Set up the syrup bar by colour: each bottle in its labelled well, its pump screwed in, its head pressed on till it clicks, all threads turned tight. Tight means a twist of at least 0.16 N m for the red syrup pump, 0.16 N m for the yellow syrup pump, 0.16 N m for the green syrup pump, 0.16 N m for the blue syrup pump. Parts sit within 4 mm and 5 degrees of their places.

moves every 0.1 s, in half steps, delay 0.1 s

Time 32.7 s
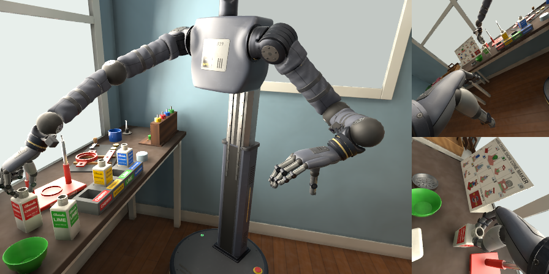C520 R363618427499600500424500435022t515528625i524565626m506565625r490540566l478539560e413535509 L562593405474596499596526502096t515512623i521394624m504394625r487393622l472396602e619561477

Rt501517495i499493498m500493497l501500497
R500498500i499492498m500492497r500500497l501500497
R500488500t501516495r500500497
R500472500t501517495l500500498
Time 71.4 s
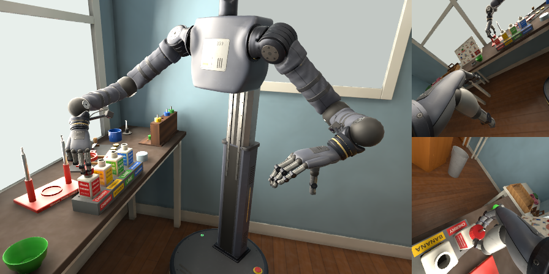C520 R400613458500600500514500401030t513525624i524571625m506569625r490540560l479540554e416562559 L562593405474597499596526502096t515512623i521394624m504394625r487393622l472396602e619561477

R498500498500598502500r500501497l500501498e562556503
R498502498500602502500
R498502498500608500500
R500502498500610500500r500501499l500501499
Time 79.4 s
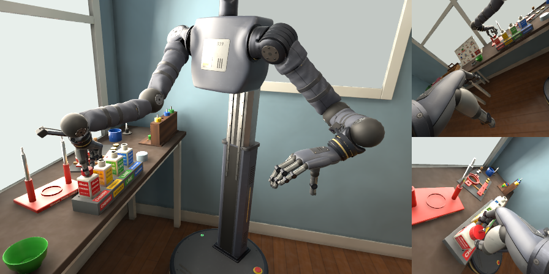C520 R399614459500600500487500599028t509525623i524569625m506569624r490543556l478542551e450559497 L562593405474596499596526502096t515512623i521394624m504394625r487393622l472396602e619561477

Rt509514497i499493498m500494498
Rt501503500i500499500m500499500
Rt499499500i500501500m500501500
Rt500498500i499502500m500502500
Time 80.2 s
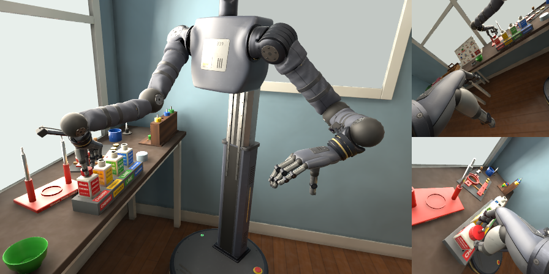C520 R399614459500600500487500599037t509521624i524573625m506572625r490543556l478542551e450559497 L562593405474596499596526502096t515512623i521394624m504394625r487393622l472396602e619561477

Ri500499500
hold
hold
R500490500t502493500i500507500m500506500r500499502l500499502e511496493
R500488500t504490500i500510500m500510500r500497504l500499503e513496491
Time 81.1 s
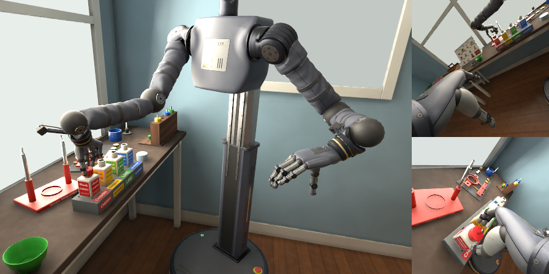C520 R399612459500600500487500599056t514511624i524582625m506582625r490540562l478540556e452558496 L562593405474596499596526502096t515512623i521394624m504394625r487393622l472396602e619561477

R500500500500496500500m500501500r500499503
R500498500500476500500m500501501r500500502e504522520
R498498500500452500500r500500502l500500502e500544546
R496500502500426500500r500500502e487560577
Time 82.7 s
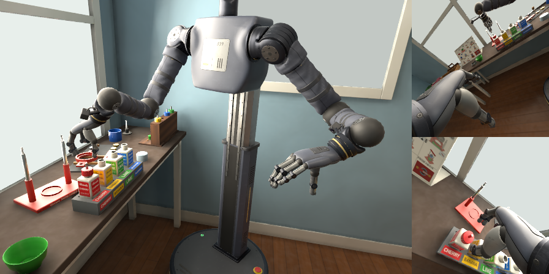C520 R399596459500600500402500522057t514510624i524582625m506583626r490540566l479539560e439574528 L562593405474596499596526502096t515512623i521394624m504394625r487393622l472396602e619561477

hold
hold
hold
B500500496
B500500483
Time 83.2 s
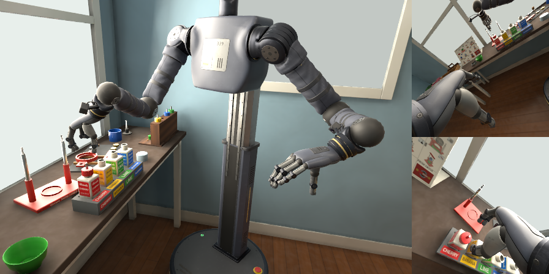C520 R399594459500600501402500522057t514510624i524582625m506583626r490540566l479539560e439573528 L562593405474596499596526502096t515512623i521394624m504394625r487393622l472396602e619561477

B500500465
R496500504 L496500500 B500500449
R495502505 L494498501 B500500439
B500500435
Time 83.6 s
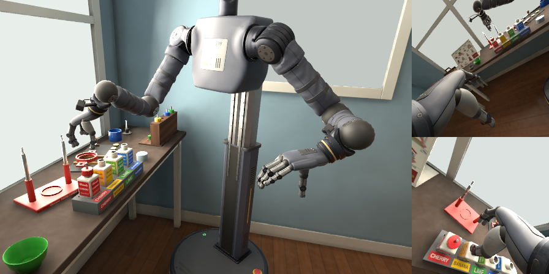C520 R391594474500600501406500533057t514510624i524582625m506583626r490540566l479539560e439573540 L547593402474596502596526491096t515512623i521394624m504394625r487393622l472396602e610561465

B500500437
B500500445
B500500458
B500500475
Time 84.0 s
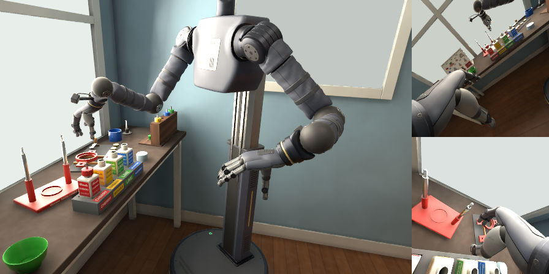C520 R383595500500600500413500549057t514510624i524582625m506583626r490540566l479539560e442574555 L524593401475597507593526474096t515512623i521394624m504394625r487393622l472396602e598561452

hold
R503498497 L504500498
hold
hold
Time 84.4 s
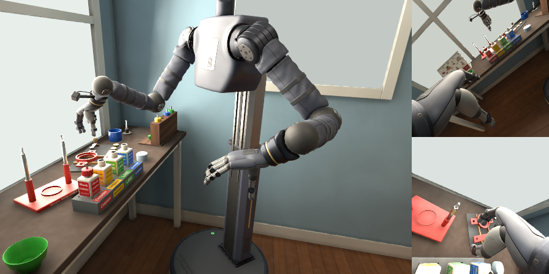C520 R383594503500600500414500552057t514510624i524582625m506583626r490540566l479539560e442573556 L520593401475597508592526471096t515512623i521394624m504394625r487393622l472396602e597561451

hold
L499500503
R498500501
hold
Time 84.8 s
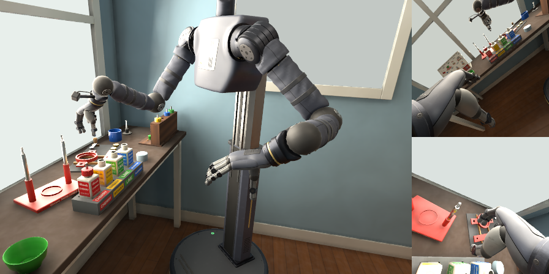C520 R383594503500600500414500552057t514510624i524582625m506583626r490540566l479539560e442573556 L520593401475596508592526471096t515512623i521394624m504394625r487393622l472396602e597561451

hold
R503500523500504500500
R507500551500508500500
R511498585500510500500
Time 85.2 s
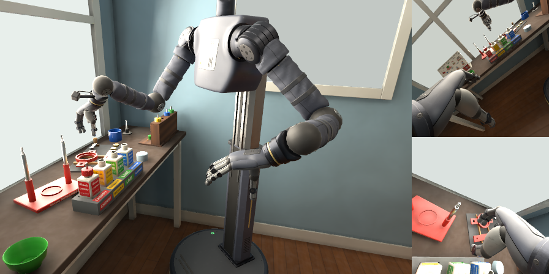C520 R383594506500600501415500553057t514510624i524582625m506583626r490540566l479539560e443575560 L521593401475596508592526471096t515512623i521394624m504394625r487393622l472396602e597561451

R514498612500514500500
R518498627500516500500e544524577
R522498630500516500500e561526565
R523498629500518500500e562522562
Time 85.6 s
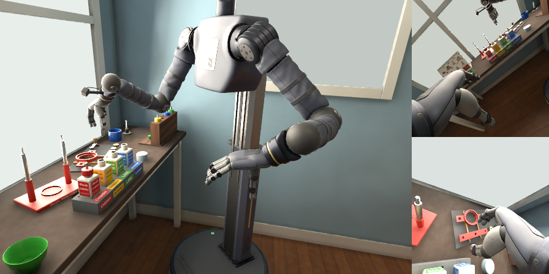C520 R386594531500600500421500562057t514510624i524582625m506583626r490540566l479539560e452580576 L520593401475596508592526471096t515512623i521394624m504394625r487393622l472396602e597561451

R524498631502520499500e555512567
R526498630502520499500
R528498630502518499500
R532498630502518499500
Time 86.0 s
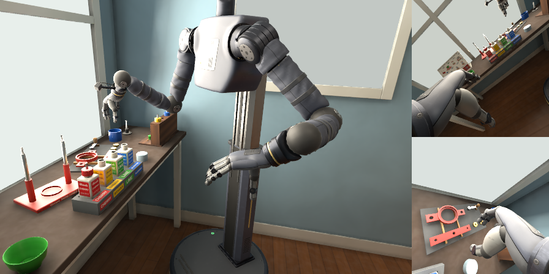C520 R392593559500600500431501572057t514510624i524582625m506583626r490540566l479539560e465581591 L520593401475596508592526471096t515512623i521394624m504394625r487393622l472396602e597561451

R534498629502520499500
R537498626500522500500
R539498625500522500500e569484557
R543498625503520501500e571480554
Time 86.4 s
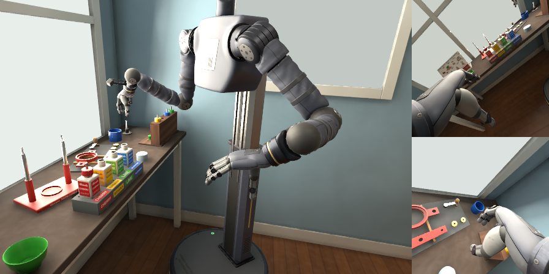C520 R400593587500600499442501582057t514510624i524582625m506583626r490540566l479539560e479578605 L520593401475596508592526471096t515512623i521394624m504394625r487393622l472396602e597561451

R545498624503518501500e574478544
R547498623502518499500e574476535
R549498623500518500500e571476528
R553498621500518500500e570476520
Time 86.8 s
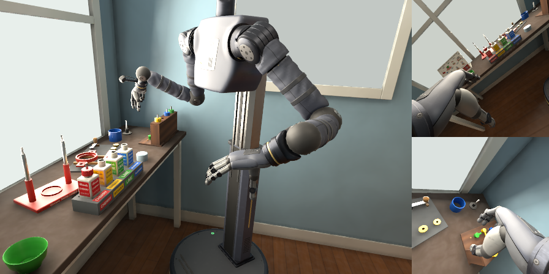C520 R409592614500600500454500589057t514510624i524582625m506583626r490540566l479539560e495573613 L520593401475596508592526471096t515512623i521394624m504394625r487393622l472396602e597561451

R556498619502520499500e565476513
R558498619502520499500e559476509
R562498617503520501500e553478507
R565498616503520501500e549478507
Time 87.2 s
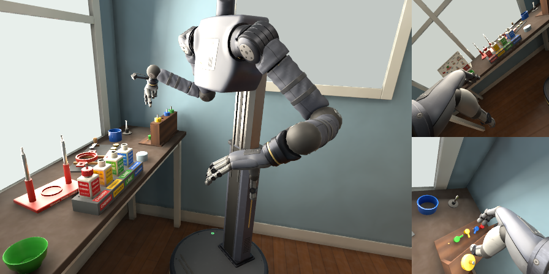C520 R422592640500600499467501595057t514510624i524582625m506583626r490540566l479539560e508568615 L520593401475596508592526471096t515512623i521394624m504394625r487393622l472396602e597561451

R566498613502520499500e544478505
R568500612500520500500e537478506
R569508608500518500500e535480505
R560524594502516499500e526488500
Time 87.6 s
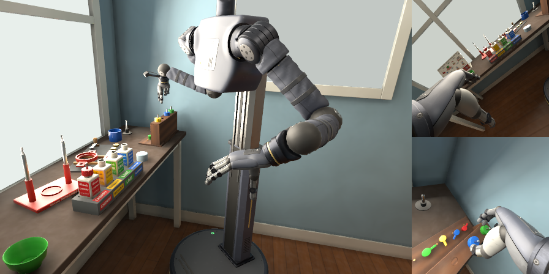C520 R436592664500600499482501598057t514510624i524582625m506583626r490540566l479539560e517564617 L520593401475596508592526471096t515512623i521394624m504394625r487393622l472396602e597561451

R547538573502514499500e513496494
R528546545502510499500e507504491
R511544519
R502528504
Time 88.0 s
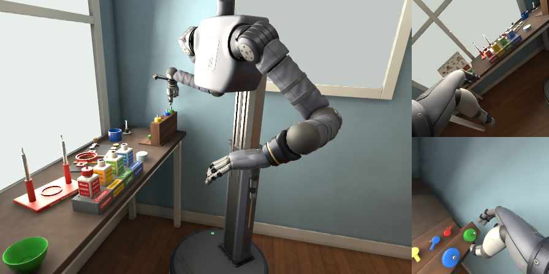C520 R445600678500600500490500600057t514510624i524582625m506583626r490540566l479539560e518564615 L521593401475596508592526471096t515512623i521394624m504394625r487393622l472396602e597561451

hold
hold
hold
hold
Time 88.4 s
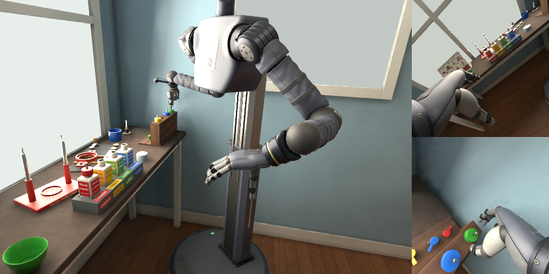C520 R445602678500600500490500600057t514510624i524582625m506583626r490540566l479539560e518564615 L520593401475596508592526471096t515512623i521394624m504394625r487393622l472396602e597561451

hold
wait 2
R497510499t501506501i500495501m500495500
R497520499
R500528500t500501500i500499500m500498500
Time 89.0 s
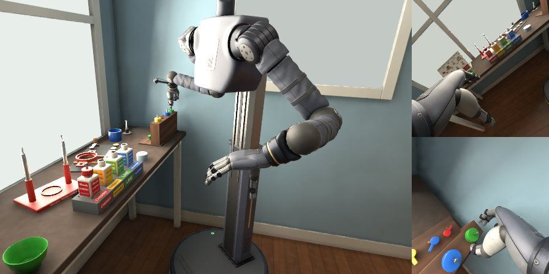C520 R445605678500600500490500600050t515514625i524579626m506580626r490540566l479539560e518565614 L521593401475596508592526471096t515512623i521394624m504394625r487393622l472396602e597561451

R501530502t500507499i500497499m500496499r500501499l500500499
R500528500t500501500i500499500m500498500r500501500l500501500
R499524498t501508499i499494499m500495499r500501499l500500499
Rt500498500i499500500m500500501r500500501l500500501
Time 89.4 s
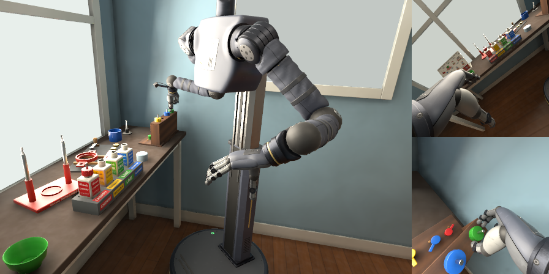C520 R445610678501600500490500600043t515518624i524576625m506577625r490541566l479539559e517566613 L520593401475596508592526471096t515512623i521394624m504394625r487393622l472396602e597561451

R500504500t500498500i500501500m500501500
hold
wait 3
Rt500508500i500492500m500492500
Rt500503500i500499500m500499500r500500499l500500499
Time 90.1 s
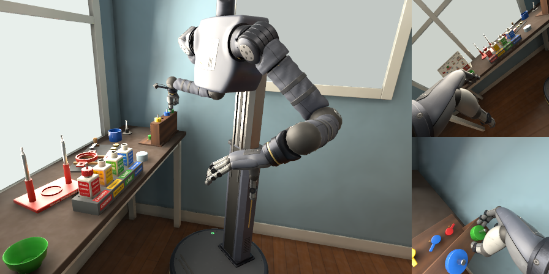C520 R445611678500600500490500600043t515518624i524576625m506576625r490540567l479539560e517567612 L520593401475596508592526471096t515512623i521394624m504394625r487393622l472396602e597561451

Rt500509499i500496499m500496499r500500498l500500498
Rt500504500i500495500m500495500r499500500l500500499
Ri500495500m500495500
Rt500497500m500501500r500500501l500500501
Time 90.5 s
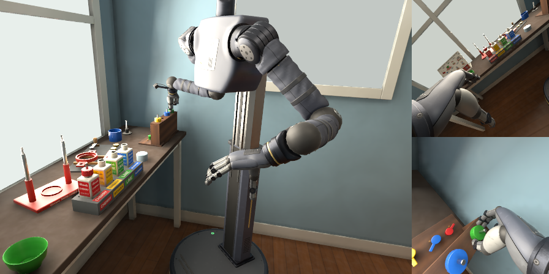C520 R445611678500600500490500600034t515523624i524571625m506572625r490540566l479539559e517567612 L520593401475596508592526471096t515512623i521394624m504394625r487393622l472396602e597561451

Rt500506499i500500499m500499499
Rt501514497i499496499m500495498r500500497l501501498
Rt502519496i499494499m500492498
Rt501512497i499495499m500493498r500500497
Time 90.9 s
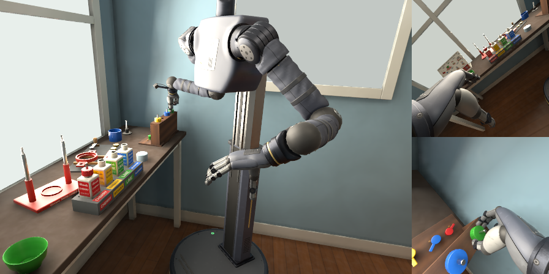C520 R445611678501600500490500600032t515525624i524570625m506572625r490540565l479540558e517567612 L520593401475596508592526471096t515512623i521394624m504394625r487393622l472396602e597561451

R500490500t501512497i499493499m499492498r500500497l500500498
R500472500m499491498l500500498
R500444500t501513497r500500497l500500498
R500416500t501514497m500492498r500500497l501501498e507476527
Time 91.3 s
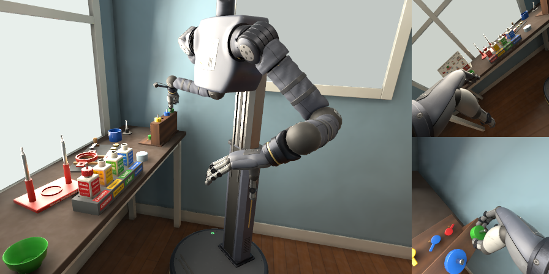C520 R445607678500600500490500600031t515525624i523570625m506571625r490540561l479540556e518565614 L520593401475596508592526471096t515512623i521394624m504394625r487393622l472396602e597561451

R500398500l501501498e506470534
R500394500t500515496r500501497l500501498e501470537
R500410500t501517495i499492498m500491497l500500498e496474532
R498436501t501519495m500490497r500501498l500500498e495480524
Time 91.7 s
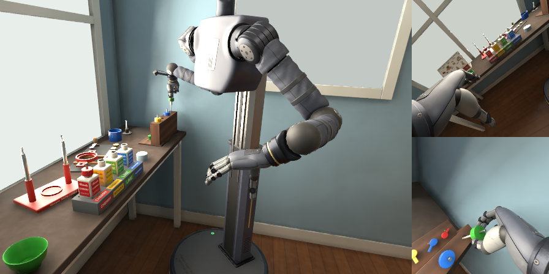C520 R445584678500600500490500600031t515525624i523569625m506571625r490541558l479541553e518559621 L521593401475596508592526471096t515512623i521394624m504394625r487393622l472396602e597561451

R498464501l500501498
R500486500r500501499
hold
hold
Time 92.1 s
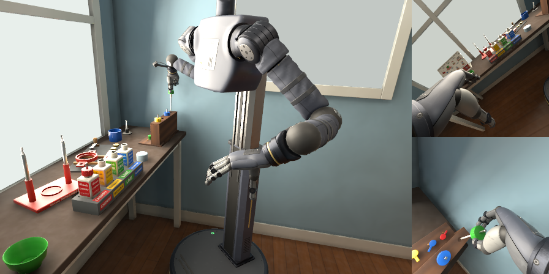C520 R445579678500600500490500600030t515525624i523569625m506571625r490542557l478542551e517557623 L520593401475596508592526471096t515512623i521394624m504394625r487393622l472396602e597560451

Rt500518495r499501499
hold
R500488500
R500468500
R496452491500490500500
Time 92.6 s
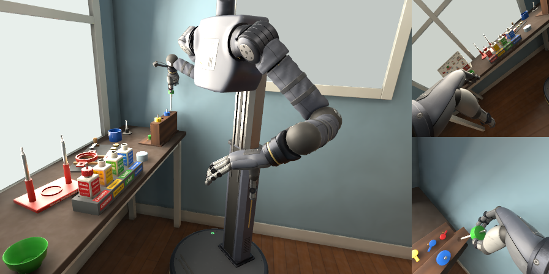C520 R445577678500600500490500600030t515525624i523569625m506571625r490543556l478542551e517557624 L520593401475596508592526471096t515512623i521394624m504394625r487393622l472396602e597560451

R490448476500474500500
R481458456500456500500
R470476437500442500500
R465490426498434501500e518506486
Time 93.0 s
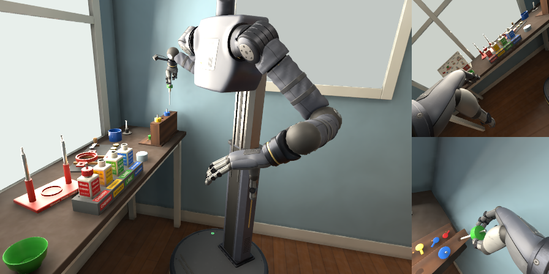C520 R442568671500600501467500594030t515525624i523569625m506571625r490543556l478542551e520554625 L520593401475596508592526471096t515512623i521394624m504394625r487393622l472396602e597560451

R465496424498432501500e506518480
R466500427500432500500e506512484
R467502429500434500500
R469502433500434500500
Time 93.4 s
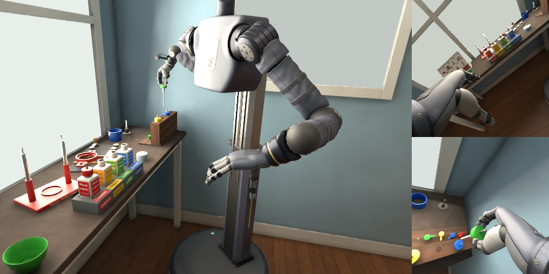C520 R434567655501600501425500566030t515525624i523569625m506571625r490543556l478542551e522555622 L520593401475597508592526471096t515512623i521394624m504394625r487393622l472396602e597561451

R471500434498432501500e489514494
R473500433498432501500e481518495
R471500432498434501500e483504507
R472500431500434500500
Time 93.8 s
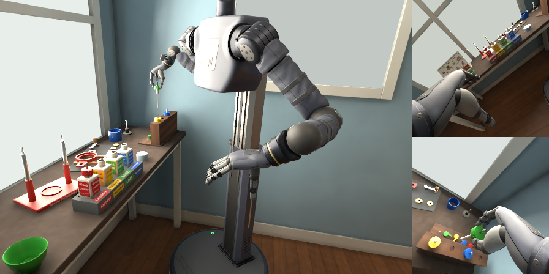C520 R428567640500600501402500522030t515525624i523569625m506571625r490543556l478542551e519557623 L521593401475596508592526471096t515512623i521394624m504394625r487393622l472396602e597561451

R476502430500432500500
R477502427500432500500
R477500427498434501500
R476500425498434501500
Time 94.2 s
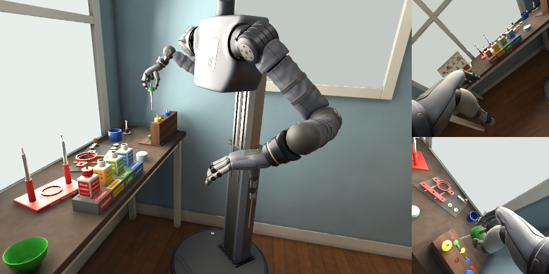C520 R423567625500600501404500472030t515525624i523569625m506571625r490543556l478542551e514554628 L521593401475596508592526471096t515512623i521394624m504394625r487393622l472396602e597561451

R477500423500434500500
R478500420500434500500
R478500418498434501500
R479500417498432501500
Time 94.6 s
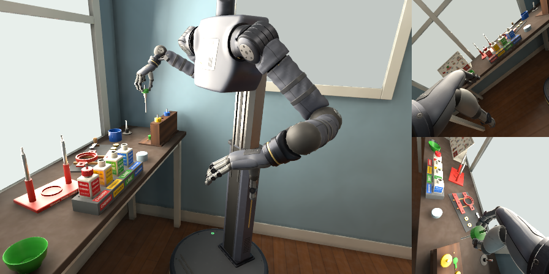C520 R418567608499600501429500429030t515525624i523569625m506571625r490543556l478542551e502551635 L520593401475596508592526471096t515512623i521394624m504394625r487393622l472396602e597561451

R481500417500432500500
R480500415500434500500
R482500414498434501500
R485500415498434501500
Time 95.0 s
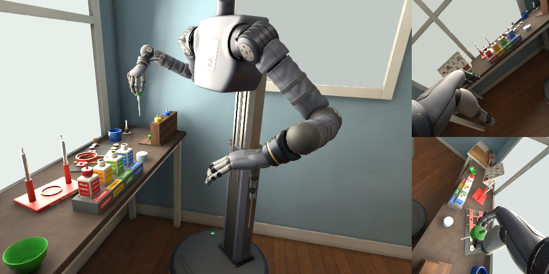C520 R413567589499600500473500404030t515525624i523569625m506571625r490543556l478542551e483547640 L520593401475596508592526471096t515512623i521394624m504394625r487393622l472396602e597561451

R485500415498434501500
R485500415498434501500
R486500417498434501500
R490500432498444501500
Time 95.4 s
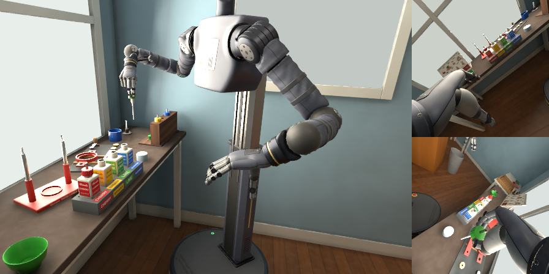C520 R410567571498600499523500403030t515525624i523569625m506571625r490543556l478542551e458536641 L520593401475596508592526471096t515512623i521394624m504394625r487393622l472396602e597561451

R494498457498464501500
R496498471498478501500
R499500477498480501500e458448494
R499500477498480501500
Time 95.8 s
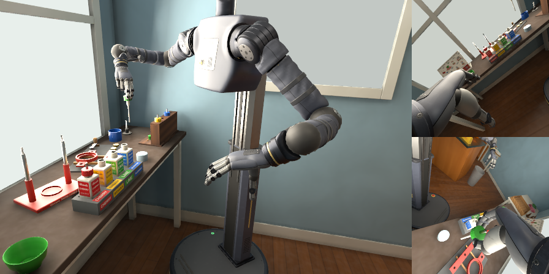C520 R409567561499600499548500412030t515525624i523569625m506571625r490543556l478542551e445523640 L520593401475597508592526471096t515512623i521394624m504394625r487393622l472396602e597561451

R496500480500482500500e466458491
R495500478500482500500e470502480
R496500471498476501500e469556463
R497500462498468501500e465590443
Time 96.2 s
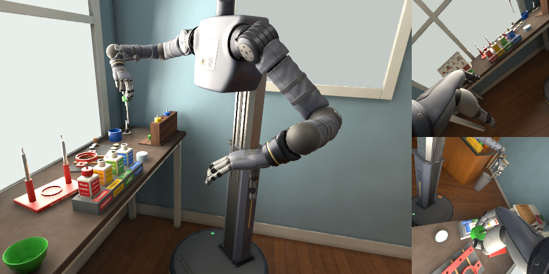C520 R408568557499600499561500421030t515525624i523569625m506571625r490543556l478542551e438523635 L520593401475596508592526471096t515512623i521394624m504394625r487393622l472396602e597561451

R497500458500464500500e459588431
R495500452500460500500e453568422
R496500441500450500500e440544413
R498498429500438500500e430518404
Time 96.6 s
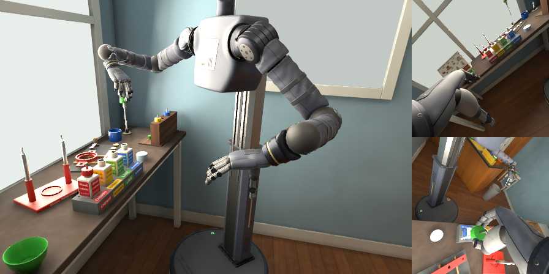C520 R408568547499600497581499441030t515525624i523569625m506571625r490543556l478542551e427538619 L520593401475597508592526471096t515512623i521394624m504394625r487393622l472396602e597561451

R499498426500434500500e428496400
R499498426498434501500e435482402
R500500426498434501500e442474401
R501500423498434501500e448468394
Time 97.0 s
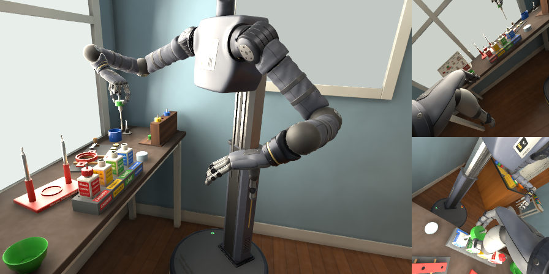C520 R407568531501600497599499487030t515525624i523569625m506571625r490543556l478542551e413536597 L520593401475597508592526471096t515512623i521394624m504394625r487393622l472396602e597561451

R503502416500434500500e453460387
R503506411501434502500e462454381
R502514419499432503500e473452387
R501520432498436501500e485456400
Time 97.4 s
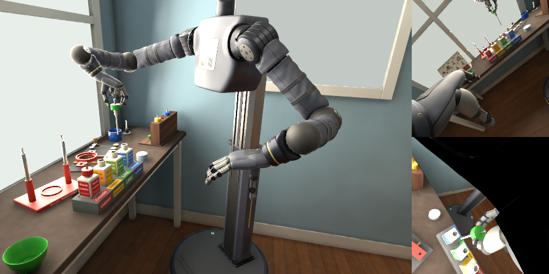C520 R408569513502600498593499537030t515525624i523569625m506571625r490543556l478542551e405526572 L520593401475597508592526471096t515512623i521394624m504394625r487393622l472396602e597561451

R501524452500446500500e495470424
R500530465500460500500e501480441
R499538478498480501500e500486465
R500538489498494501500e500490485
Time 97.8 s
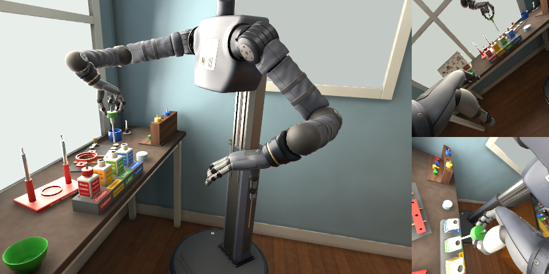C520 R408576502502600499574499568030t515525624i523569625m506571625r490543556l478542551e404521559 L521593401475596508592526471096t515512623i521394624m504394625r487393622l472396602e597561451

R501524497e499496494
hold
hold
hold
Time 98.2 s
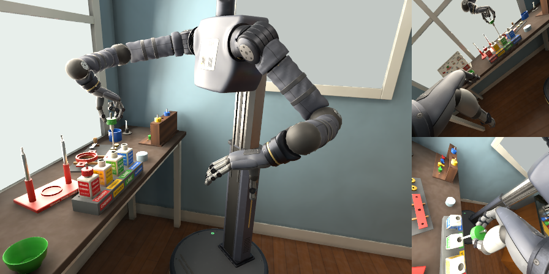C520 R408579502502600498573499568030t515525624i523569625m506571625r490543556l478542551e404521558 L520593401475596508592526471096t515512623i521394624m504394625r487393622l472396602e597561451

hold
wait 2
R503500501
hold
hold
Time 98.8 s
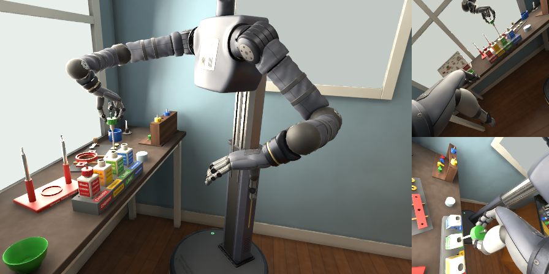C520 R408579502502600498573500568030t515525624i523569625m506571625r490543556l478542551e404521558 L520593401475596508592526471096t515512623i521394624m504394625r487393622l472396602e597561451

R500502500
R497516499501500497500e501500493
R497534497e501494487
R498556496499500498500e502494484
R500576500e505512482
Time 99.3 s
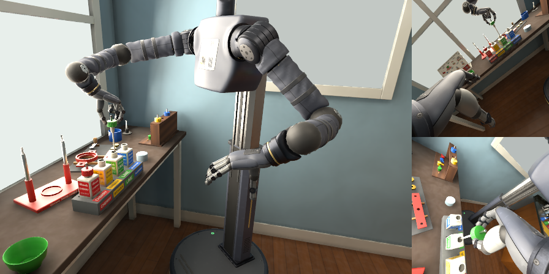C520 R408584502504600499573498568030t515525624i523569625m506571625r490543556l478542551e405520556 L520593401475596508592526471096t515512623i521394624m504394625r487393622l472396602e597561451

R500590500e512532482
R501592502
R501574502
R500552500t502518496i499492498
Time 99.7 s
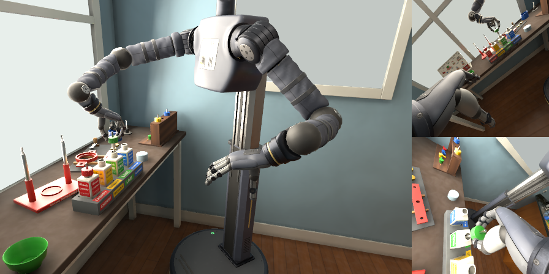C520 R408603502504600499573498568030t515525624i523569625m506571625r490543556l478542551e408528552 L520593401475596508592526471096t515512623i521394624m504394625r487393622l472396602e597560451

R500524500
R500506500
hold
hold
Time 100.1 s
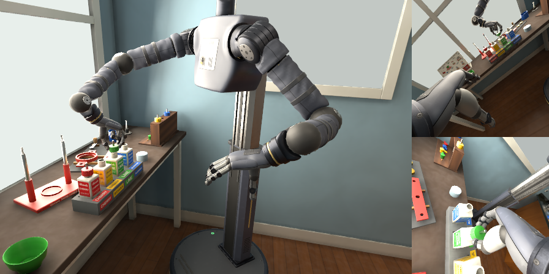C520 R408608502504600498573498568030t515525624i523569625m506571625r490543556l478542551e408530551 L520593401475596508592526471096t515512623i521394624m504394625r487393622l472396602e597560451

R500500500
hold
R500502500t502521494i499490498m500488496
R500506500t502522493i499490497
R500512500
R501514502501500502500
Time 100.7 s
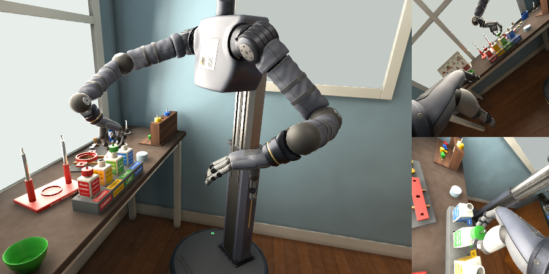C520 R408609501504600498573498568030t515525624i523569625m506571625r490543556l478542551e409531551 L520593401475596508592526471096t515512623i521394624m504394625r487393622l472396602e597560451

R501514502
R500514500
R500514500500514500500
R501512502500540500500
